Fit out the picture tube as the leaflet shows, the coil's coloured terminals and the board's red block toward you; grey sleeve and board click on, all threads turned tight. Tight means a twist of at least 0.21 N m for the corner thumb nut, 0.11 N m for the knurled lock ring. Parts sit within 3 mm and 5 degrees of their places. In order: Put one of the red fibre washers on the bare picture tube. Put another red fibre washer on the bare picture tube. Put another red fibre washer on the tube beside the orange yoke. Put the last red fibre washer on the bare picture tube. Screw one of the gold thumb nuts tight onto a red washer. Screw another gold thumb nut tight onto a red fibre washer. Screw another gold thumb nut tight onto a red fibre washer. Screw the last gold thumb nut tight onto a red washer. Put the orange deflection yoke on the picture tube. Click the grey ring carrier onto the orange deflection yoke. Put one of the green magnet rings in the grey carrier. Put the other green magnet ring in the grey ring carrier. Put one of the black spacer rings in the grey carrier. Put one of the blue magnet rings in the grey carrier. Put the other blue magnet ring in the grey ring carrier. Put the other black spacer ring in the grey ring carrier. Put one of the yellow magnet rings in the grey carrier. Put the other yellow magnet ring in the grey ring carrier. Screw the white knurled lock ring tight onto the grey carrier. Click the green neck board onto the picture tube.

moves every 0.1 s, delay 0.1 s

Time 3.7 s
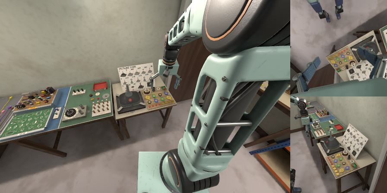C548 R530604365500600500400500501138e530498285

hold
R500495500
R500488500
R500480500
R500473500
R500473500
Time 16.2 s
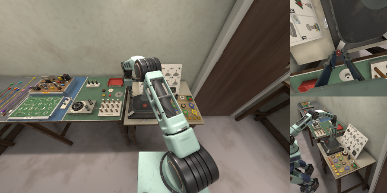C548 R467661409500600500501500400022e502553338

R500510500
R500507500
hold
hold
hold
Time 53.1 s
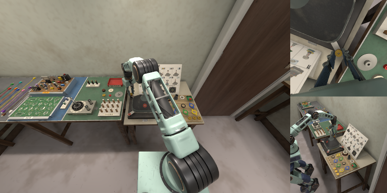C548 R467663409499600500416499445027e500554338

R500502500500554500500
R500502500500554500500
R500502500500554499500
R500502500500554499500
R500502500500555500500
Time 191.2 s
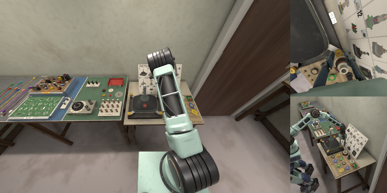C548 R532665410500600501501499600037e516545339

R500499500500447500500
R500499500500447500500
R500500500500446500500
R500501500500446500500
R500500500500446500500
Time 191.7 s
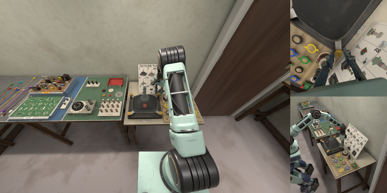C548 R532664410500600501416499554037e526542339

R500500500500447500500
R500500500500447500500
R500500500499447500500
R500499500499446500500
R500500500500447501500
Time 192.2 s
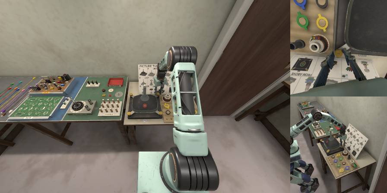C548 R532664410500600500410500456037e535542339

R500500500500447501500
R500501499500447500500
R500501500500446500500
R500500500500446500500
R501499500500446500500
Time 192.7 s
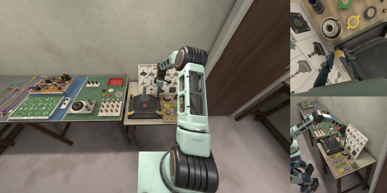C548 R532664410500600500491500400037e544543339

R500500499500446500500
R500501500500447501500
R500501500500446501500
R500500500500447500500
R500500500500446500500
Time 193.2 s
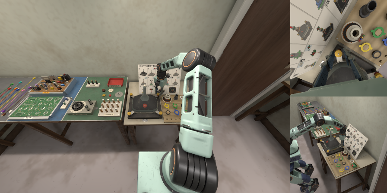C548 R532664410499600500580501440037e553546339

R500500500500450500500
R500500500500469500500
hold
hold
R500500500500500500500
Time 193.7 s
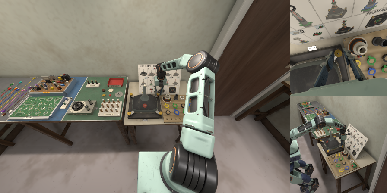C548 R532664410500600500600500504037e558549339

hold
R500500500500500500480
hold
hold
hold
hold
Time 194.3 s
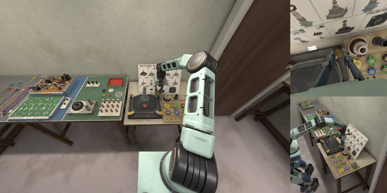C548 R532664410500600500600500505026e558549339

hold
R501500500500504500500
R501500500500522500500
R501500500500541500500
R501500500500550500500
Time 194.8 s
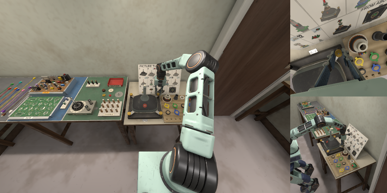C548 R532664410500600500598500483026e557549339

R501500500500552500500
R501500500500551500500
R501500500500551499500
R501500500500552499500
R501500500500552499500
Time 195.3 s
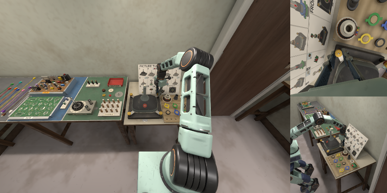C548 R532664410499600500541501409026e550545339

R501500500500551499500
R501500500500551500500
R501500500499551500500
R501500500499552499500
R501500500499551499500
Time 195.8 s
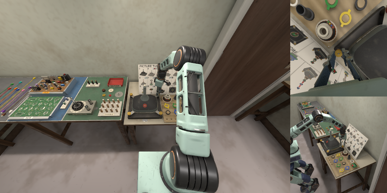C548 R532665410499600501447500415026e541542339

R501500500500551499500
R501500500500551500500
R501500500500551500500
R501500500500552499500
R501500500499551499500
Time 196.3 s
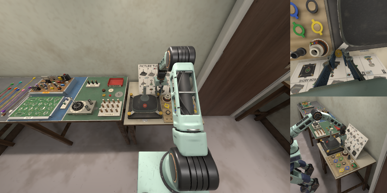C548 R532665410499600501400499495026e533542339

R501500500499551500500
R501500500500551499500
R501500500500551499500
R501500500500551499500
R501500500500551499500
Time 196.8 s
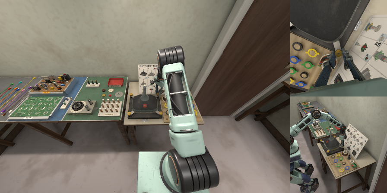C548 R532665410499600501440499580026e524543339

R501500500500551499500
R501500500499551499500
R501500500499551499500
R501500500500551499500
R501500500500551499500
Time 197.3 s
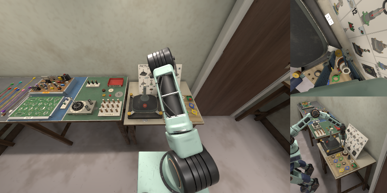C548 R532665410500600500533500594026e515545339

R501500500499551499500
R501500500499550500500
R501500500500543500500
R501500500500536499500
R501500500500532499500
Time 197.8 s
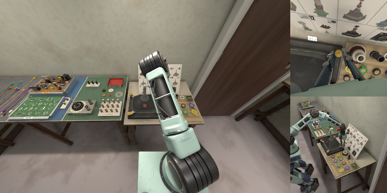C548 R532665410500600500594500535026e508549339

R500501501500532500500
R501501500500532500500
R501500500500529499500
R501500499500518499500
hold
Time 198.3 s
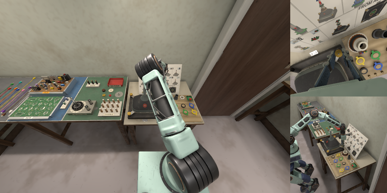C548 R532665410500600500598500482026e504551339

R501500500500503500500
hold
hold
R500500500500501500511
hold
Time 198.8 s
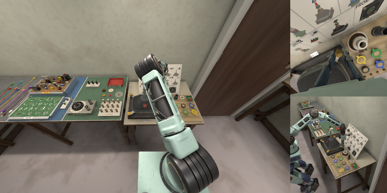C548 R532665410500600500598500479026e504552339

hold
hold
hold
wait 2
R500491499
R499481500500498500503e496492495
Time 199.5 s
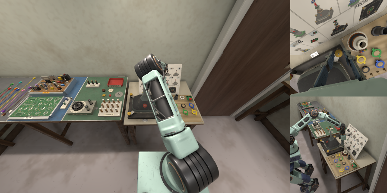C548 R532665410500600500598500479037e504552339

R495469500500490500503
R489463500499479500500
R483465500499466500500
R477474500500455500500
R475482500500450500500
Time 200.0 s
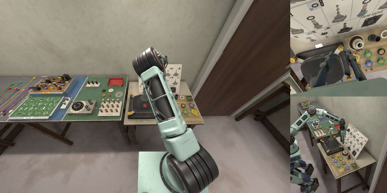C548 R528649410500600500600500509040e503543334

R475487499500450500500
R474491500500450500500
R473494500500450500500
R473496500499451500500
R472498499499450501500
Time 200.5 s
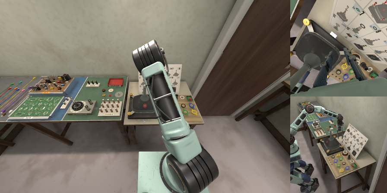C548 R513642410501600501550499587040e503536330

R472500499500450501500
R472500500500450501500
R472502500500450500500
R473504500500450500500
R472505500500450501500
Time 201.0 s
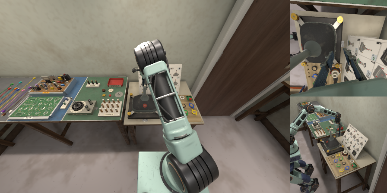C548 R498642410500600500459500591040e504536330

R473506500500450501500
R473507499500450500500
R474509499500451500500
R474510500500450501500
R474512500500451501500
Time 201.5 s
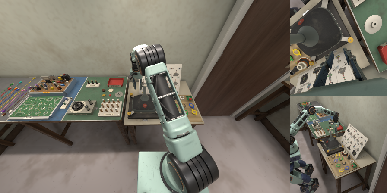C548 R483645410500600500402500519040e504539332

R471517499500454500500
R469522499500459500500
R477524499500473500500
R487521500500488501500
R494512500501496501500
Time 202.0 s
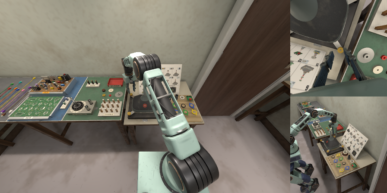C548 R469655409500600500417500445040e501549336

hold
hold
hold
R500506500
R500511500
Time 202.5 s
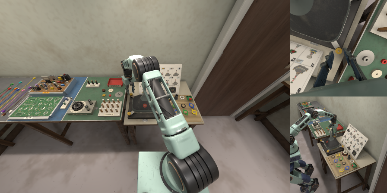C548 R467658409499600500419500442040e500551337

R500513500
R500510501
R500507500
R500505500499500500500
hold
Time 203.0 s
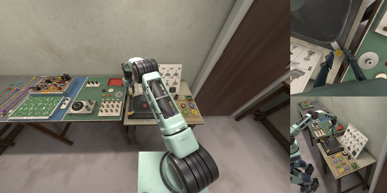C548 R467664409499600500419500442040e500554338

R500501500
hold
R500500500500500500477
hold
hold
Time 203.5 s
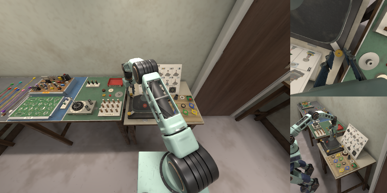C548 R467665409499600500419499442035e500555338

hold
hold
hold
hold
hold
R500500501500511500500
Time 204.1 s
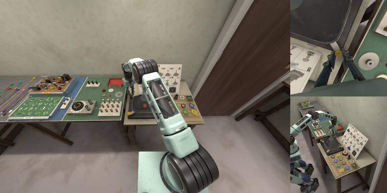C548 R467665409499600499419499442026e500555338

R500500501500522500500
R500500501501527500500
R500499500501526500500
R501499500500526500500
R500499500500526500500e491501497
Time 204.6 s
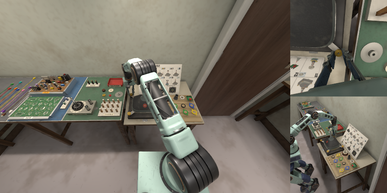C548 R467665409499600500404499473026e498555337

R500499500500527499500
R500499499500527499500
R500499500500517500500
hold
R500499500
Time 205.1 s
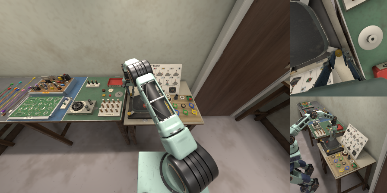C548 R467665409500600500401500515027e495555336

hold
R500499500500501500511
hold
hold
hold
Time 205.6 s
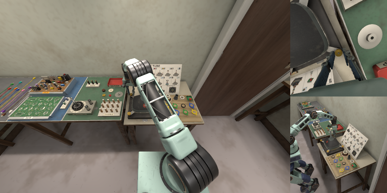C548 R467664410500600500401500517038e495555336

hold
hold
R500492500
R501482500500500500515
R503469500
R508462499500499500500
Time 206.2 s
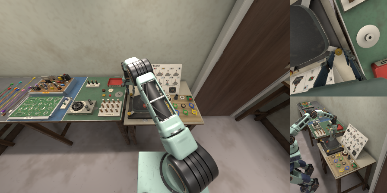C548 R467661410500600500401499517039e495553335

R520461500500498500500
R532466499499498500500
R543476499499497500500
R548485499500496500500
R551493500500496500500
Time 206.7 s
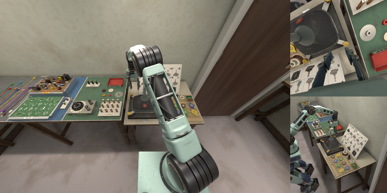C548 R480642409499600500401499513053e503538331

R550499499499496500500
R550504499499496499500
R551506499500496499500
R550509500500496500500
R551511499500496500500
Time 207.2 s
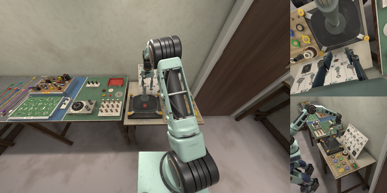C548 R508642408499600500400499505053e517531331

R549513499500496500500
R548514499500496499500
R548517499500496499500
R548518499500497500500
R545518499500498500500
